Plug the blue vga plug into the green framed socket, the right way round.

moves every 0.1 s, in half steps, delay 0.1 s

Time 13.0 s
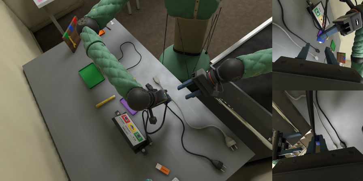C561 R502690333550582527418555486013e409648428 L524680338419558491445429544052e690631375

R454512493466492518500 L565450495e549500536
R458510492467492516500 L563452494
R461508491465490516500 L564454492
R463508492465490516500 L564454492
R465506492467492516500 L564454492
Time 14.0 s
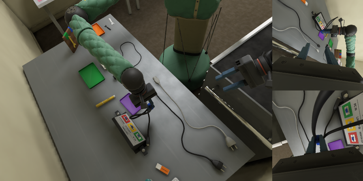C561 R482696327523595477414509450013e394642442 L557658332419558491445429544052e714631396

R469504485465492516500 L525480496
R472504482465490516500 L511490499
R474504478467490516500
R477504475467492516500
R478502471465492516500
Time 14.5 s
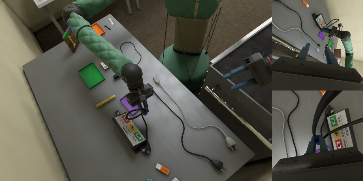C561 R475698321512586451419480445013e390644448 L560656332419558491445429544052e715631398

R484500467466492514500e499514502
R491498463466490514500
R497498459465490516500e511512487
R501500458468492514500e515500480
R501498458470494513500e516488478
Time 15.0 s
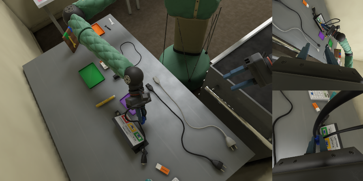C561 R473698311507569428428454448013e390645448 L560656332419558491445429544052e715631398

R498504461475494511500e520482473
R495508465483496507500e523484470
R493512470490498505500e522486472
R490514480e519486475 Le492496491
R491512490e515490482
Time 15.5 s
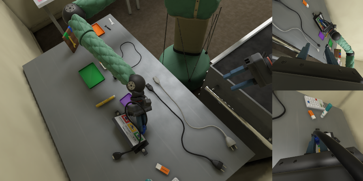C561 R472702301506559419433442453013e393639443 L560656332419558491445429544052e715630398

Re511498487
hold
R499496504
hold
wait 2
R501496503 L499494502
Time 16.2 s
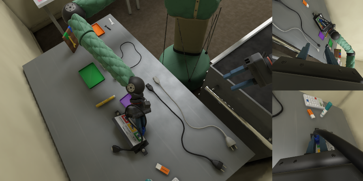C561 R472703301506559419433442453013e394638443 L560656332419558491445429544052e715631398

hold
L499496502
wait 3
R497498501
R494502500
R494504498
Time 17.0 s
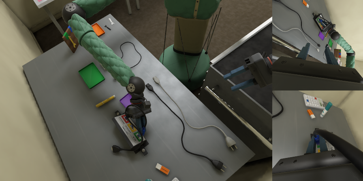C561 R472703300506559419433442453013e394639443 L560656331419558491445429544052e715631398

R494504498
R494504500498500499500
R492506499
R492506499
R494506500
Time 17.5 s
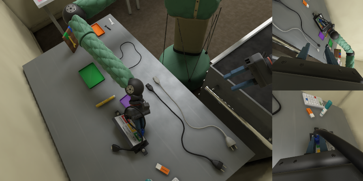C561 R471705299506558419433442453013e394640443 L560655331419558491445429544052e715631398

R492508497
R491510497
R489514496
R487518496
R485520493502502501500
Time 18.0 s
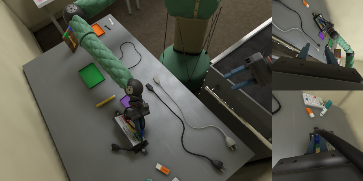C561 R470705299507558419433442453013e394641443 L560655332419558491445429544052e715630398

R484522492
R484524492
R482526492
R497498501500500500500 L497498501
R499496502502502501500
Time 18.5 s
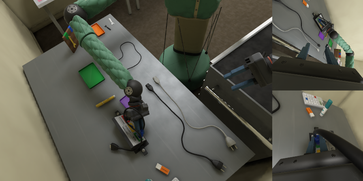C561 R470706299508557418433443453013e394642443 L560656331419558491445429544052e715631397

hold
hold
R497496503
L501496504
R497496503499502502500
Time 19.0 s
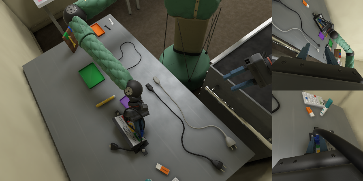C561 R470706299507558419433443453013e394641443 L560656331419558491445429544052e715631398

R500492506
R502488507
R504486508
L500494506
hold
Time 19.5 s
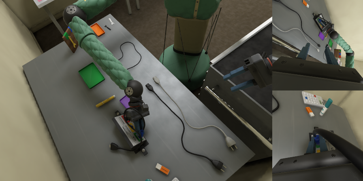C561 R470706299506558419433443453013e394641443 L560656331419558491445429544052e715631398

hold
R501496504
hold
hold
hold
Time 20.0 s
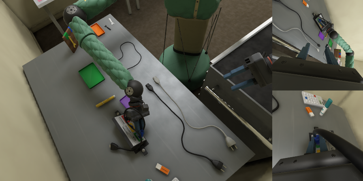C561 R470706299506558419433442454013e394642443 L560655332419558491445429544052e716631398

R499498502
hold
hold
hold
hold
R499498502500500500521
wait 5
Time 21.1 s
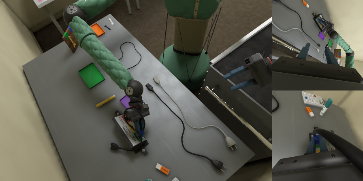C561 R470706299506558419433442454013e394641443 L560656331419558491445429544052e715631398

hold
hold
hold
hold
R498488512
R500472530
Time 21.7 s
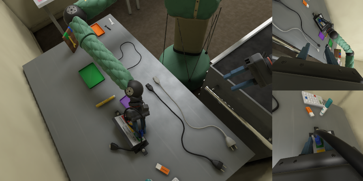C561 R470707299506558419433442454034e394641443 L560656331419558491445429544052e715631398

R505462546
R512464557
R528476560 L499496504
R547486560
R561494563
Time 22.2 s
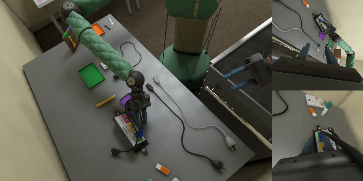C561 R475701311506559419433442453034e390639448 L560656331419558491445429544052e716631398

R567498565 L499496504
R569500565
R565498562
R564494560
R560492558
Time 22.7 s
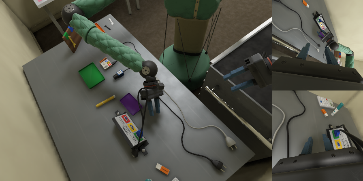C561 R491703325507560420433444452034e391643446 L560656331419558491445429544052e716631398

R542502538
R518506515 L496500499
hold
hold
R499494502
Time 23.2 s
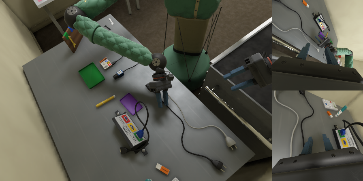C561 R499703331506558419433442453034e392645445 L560656331419558491445429544052e715631397

hold
hold
R499496502
R499496502
hold
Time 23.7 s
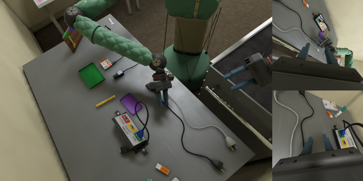C561 R499703331506558419433442454034e393645445 L560656331419558491445429544052e715631398

hold
hold
hold
hold
hold
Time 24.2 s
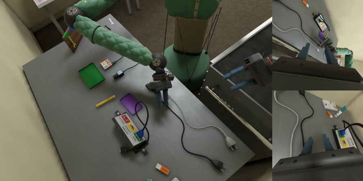C561 R499703332506558419433442454034e393645445 L560656331419558491445429544052e715631398

hold
hold
hold
hold
hold
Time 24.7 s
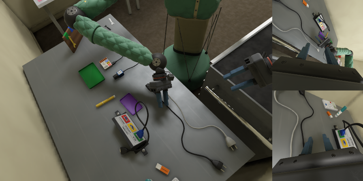C561 R499703331506558419433442454034e393645445 L560656331419558491445429544052e715631398

done
